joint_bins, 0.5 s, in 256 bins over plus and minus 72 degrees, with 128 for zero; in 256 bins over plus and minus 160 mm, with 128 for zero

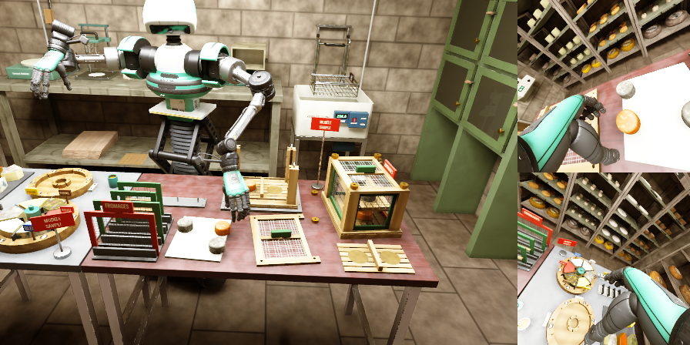R joints 90 53 -60 106 -113 93 -133, 521 -204 411, 0 0 -100, 100 -1 0, 96, tips 15 -12 123, 21 106 124, 4 106 125, -13 107 122, -28 104 102. L joints 86 62 -110 75 54 -46 75, 570 480 81, 0 0 -100, -79 -62 0, 72, tips 15 -3 125, 22 -90 126, 3 -90 126, -13 -90 122, -28 -92 108. Torso joints 326. Base. Camera 1508 832 766, -85 -24 -47, -28 96 3

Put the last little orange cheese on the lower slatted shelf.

128 128 128 128 128 128 128 255 128 128 128 128 128 128 128 128 128 128 128 128 128 128 128 124 114 131 113 131 122 135 192 128 128 128 128 128 128 128 128 128 128 128 128 128 128 128 128 128 128 128
